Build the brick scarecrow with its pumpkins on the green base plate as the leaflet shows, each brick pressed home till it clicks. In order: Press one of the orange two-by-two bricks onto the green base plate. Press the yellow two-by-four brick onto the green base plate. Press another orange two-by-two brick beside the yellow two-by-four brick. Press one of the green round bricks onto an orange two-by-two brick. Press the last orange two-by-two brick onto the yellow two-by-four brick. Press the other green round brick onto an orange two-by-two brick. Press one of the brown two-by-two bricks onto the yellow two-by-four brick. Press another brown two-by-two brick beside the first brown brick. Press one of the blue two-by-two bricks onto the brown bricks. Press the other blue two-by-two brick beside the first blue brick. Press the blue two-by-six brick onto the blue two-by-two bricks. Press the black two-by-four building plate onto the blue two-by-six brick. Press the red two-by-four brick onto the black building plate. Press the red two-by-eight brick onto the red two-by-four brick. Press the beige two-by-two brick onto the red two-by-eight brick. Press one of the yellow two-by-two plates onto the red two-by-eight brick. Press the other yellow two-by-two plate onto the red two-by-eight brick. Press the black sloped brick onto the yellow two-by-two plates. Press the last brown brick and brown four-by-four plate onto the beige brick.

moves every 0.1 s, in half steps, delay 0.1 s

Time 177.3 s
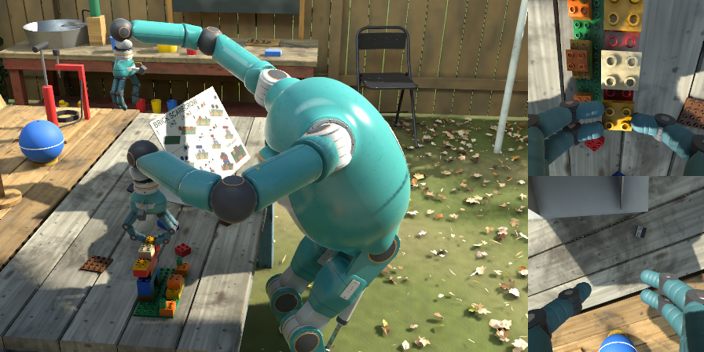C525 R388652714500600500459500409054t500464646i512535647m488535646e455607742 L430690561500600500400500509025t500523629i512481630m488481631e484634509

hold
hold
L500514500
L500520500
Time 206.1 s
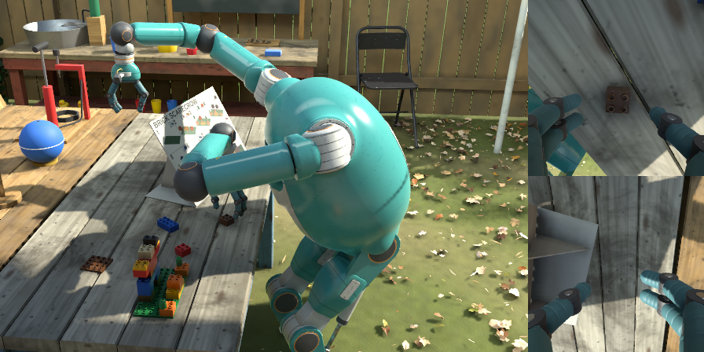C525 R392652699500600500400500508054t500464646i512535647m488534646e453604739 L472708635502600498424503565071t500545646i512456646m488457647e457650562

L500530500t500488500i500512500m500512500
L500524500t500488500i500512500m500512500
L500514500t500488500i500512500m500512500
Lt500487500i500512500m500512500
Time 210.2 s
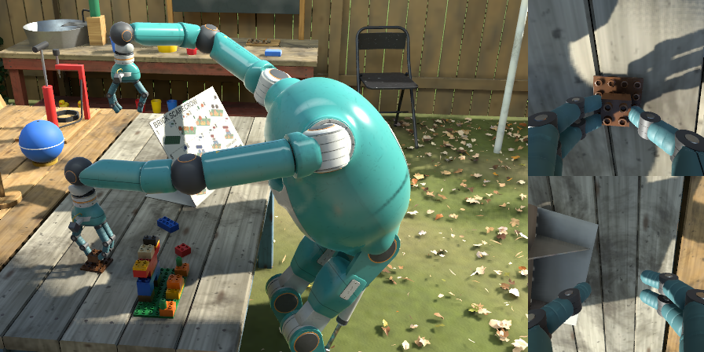C525 R392652699500600500400500508054t500464646i512535647m488534646e453604739 L388709579504600500403504526025t500521644i512478646m488479646e457643558

L500510500
L500512500
L500516498
L500520498
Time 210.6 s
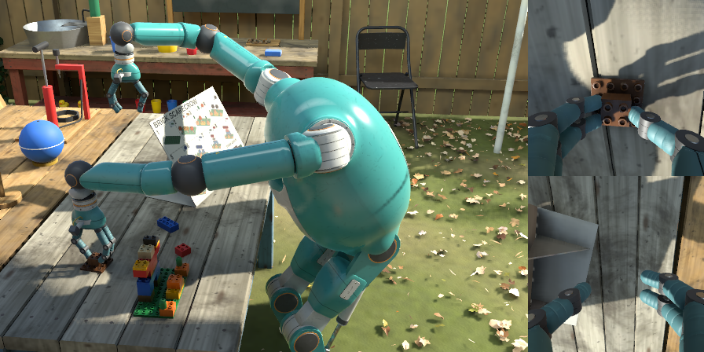C525 R392651699500600500400500508054t500464646i512535647m488534646e453604739 L388711579504600500403504526025t500521644i512478646m488479646e457645559

L500524498
L500520498
hold
hold
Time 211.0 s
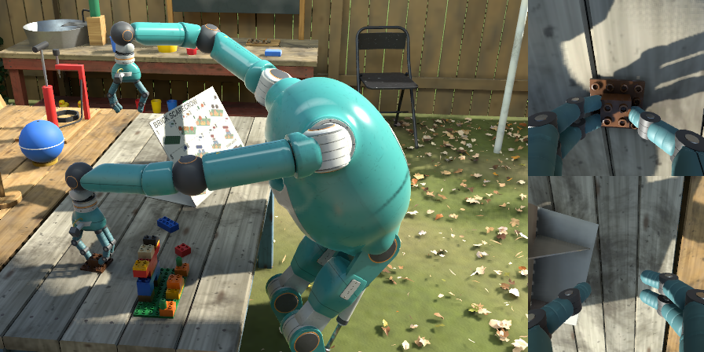C525 R392651699500600500400500508054t500464646i512535647m488534646e453604739 L387712579504600500403504526025t500521644i512478646m488479646e457645560

L500498498
L500474498
L498446500
L500426500
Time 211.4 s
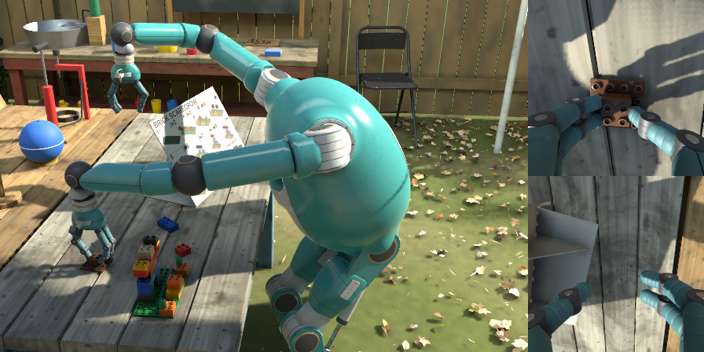C525 R392652699500600500400500508054t500464646i512535647m488534646e453605739 L388710579505600499404504526025t500521644i512478646m488479646e457644559

L502412500
L507404493
L521404484500496498500
L538412472500494500500
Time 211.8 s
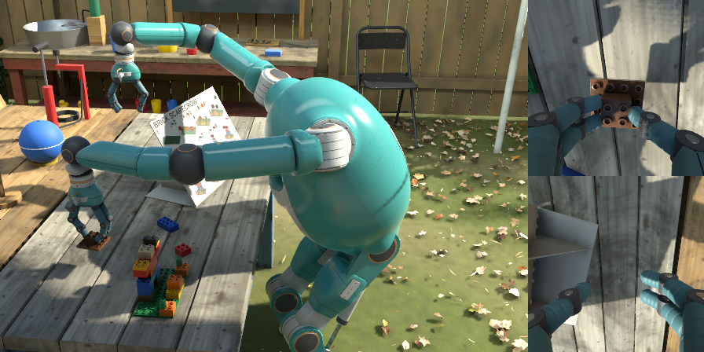C525 R392651699500600500400500508054t500464646i512535647m488534646e453604739 L388692579504600499403504526025t500521644i512478646m488479646e457634554

R500500500 L557432458500492500500
L571454446500492500500
L580476442500490500500
L582488440500490500500
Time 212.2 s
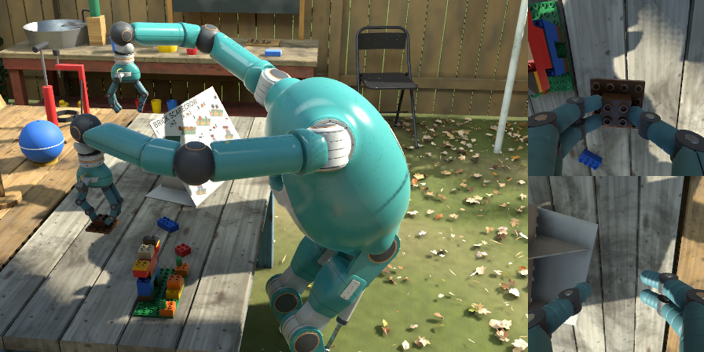C525 R392652699500600500400500508054t500464646i512535647m488534646e453604739 L400677570503600499402504521025t500521644i512478646m488479646e464627535

L585496438500490498500
L582496440500490498500
L573502446500492498500
L561506456500492500500
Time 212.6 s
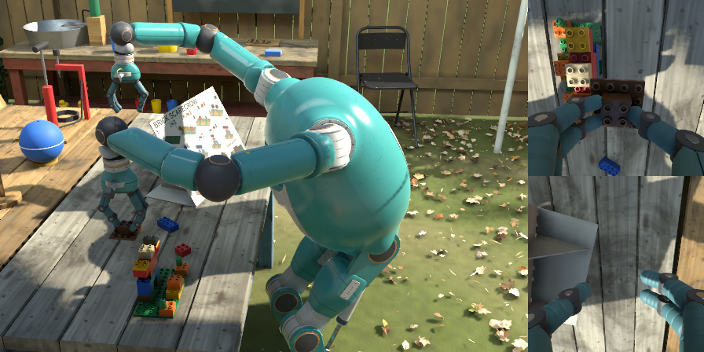C525 R392652699500600500400500508054t500464646i512535647m488534646e453604739 L418674557503600499401503513025t500521644i512478646m488479646e478626516

L540512471
L521516486
L509512496
L502504498500500498500
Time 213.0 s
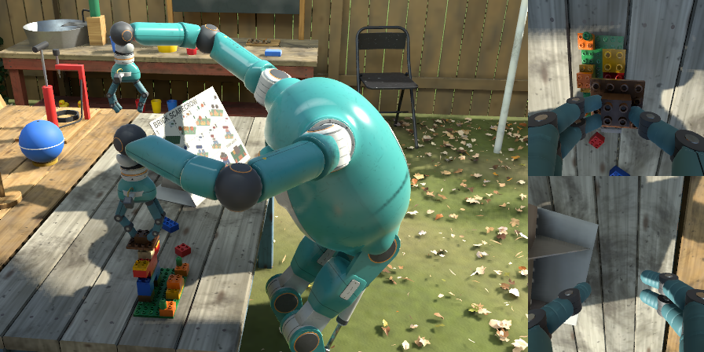C525 R392651699500600500400500508054t500464646i512535647m488534646e453604739 L427677550502600499400502509025t500521644i512478646m488479646e487627508

hold
hold
L500502498
L503502494500500498500
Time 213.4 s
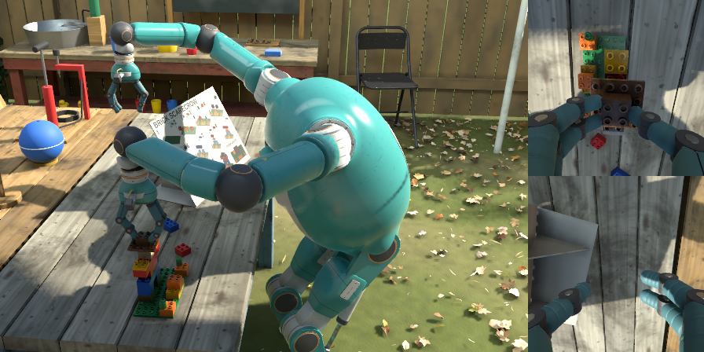C525 R392652699500600500400500508054t500464646i512535647m488534646e453604739 L428677550503600499400503509025t500521644i512478646m488479646e487627507

L503504494
L503506496
L502506500
L502504502
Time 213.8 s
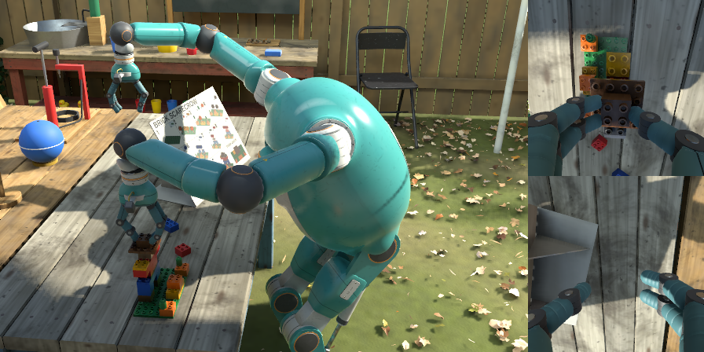C525 R392652699500600500400500508054t500464646i512535647m488534646e453604739 L428678549504600500401504509025t500521644i512478646m488479646e488627507

L500504502
L500506502
L500508500
L500510500
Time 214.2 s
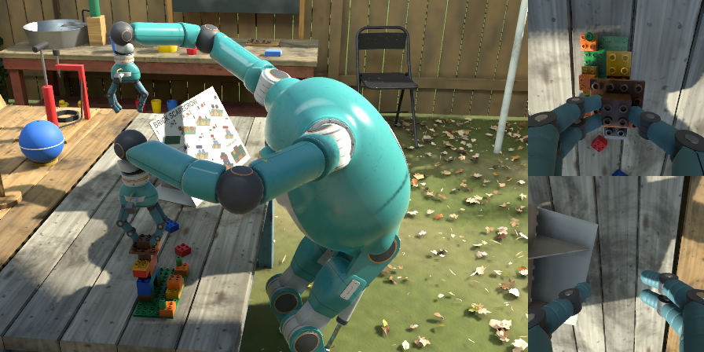C525 R392651699500600500400500508054t500464646i512535647m488534646e453604739 L428679549504600500401504509025t500521644i512478646m488479646e488628507

hold
hold
L500516500
L500522500
hold
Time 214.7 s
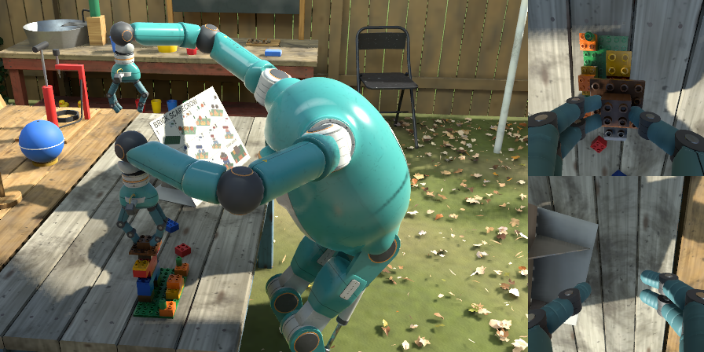C525 R392652699500600500400500508054t500464646i512535647m488534646e453604739 L428680549504600499401504509025t500521644i512478646m488479646e488628507

L500516500
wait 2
L500508500t500487495i500510497m500511497
L500500500t500499500i500501500m500501500
L500500500t500501500i500499500m500499500
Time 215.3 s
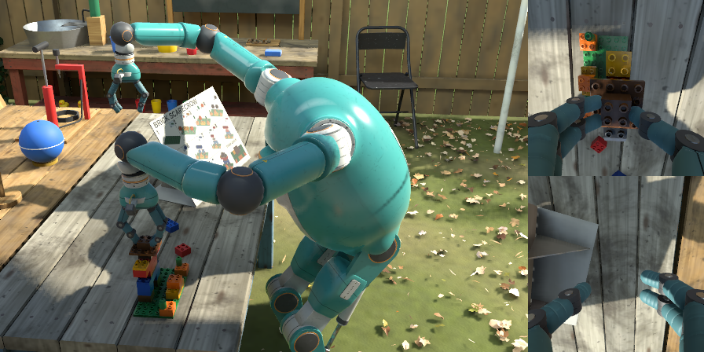C525 R392652699500600500400500508054t500464646i512535647m488534646e453604739 L428680549504600500401504509026t500522644i512478646m488479646e488628507

Lt500502500i500498500m500498500
Lt500503500i500497500m500497500
Lt500508500i500492500m500492500
Lt500512500i500490500m500489500
hold
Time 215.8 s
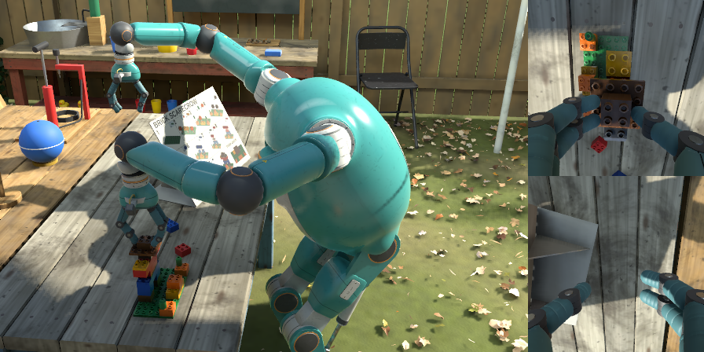C525 R392651699500600500400500508054t500464646i512535647m488534646e453604739 L428680549504600500401504509035t500526645i512474646m488474646e488628507

hold
L500486500t500504501i500495501m500495501
L501472496t500511501i500489501m500489501
L506458481m500490500
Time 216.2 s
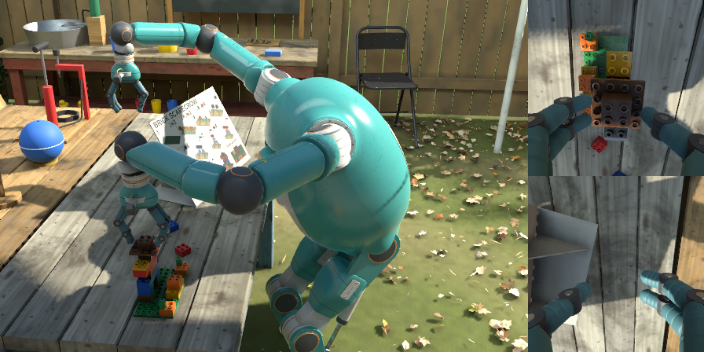C525 R392651699500600500400500508054t500464646i512535647m488534646e453604739 L428679549504600500401504509054t500536645i512465646m488465646e488628507

L513452462t500507500i500493500
L524454435
L532464414
L533476412
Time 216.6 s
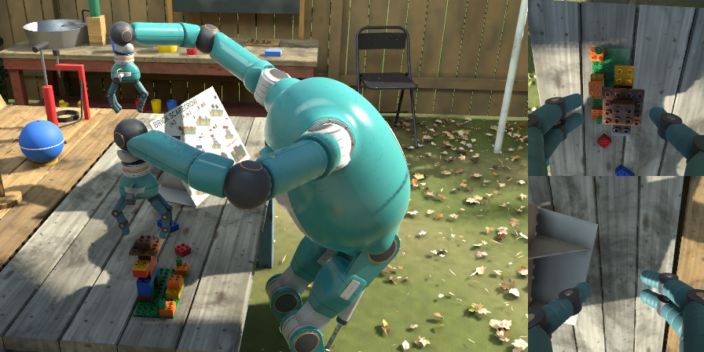C525 R392652699500600500400500508054t500464646i512535647m488534646e453604739 L431669541504600500401504509073t500546646i512456647m488455647e493623504

L528484426
L520490447e534484484
L512494466498498500500
L505496485
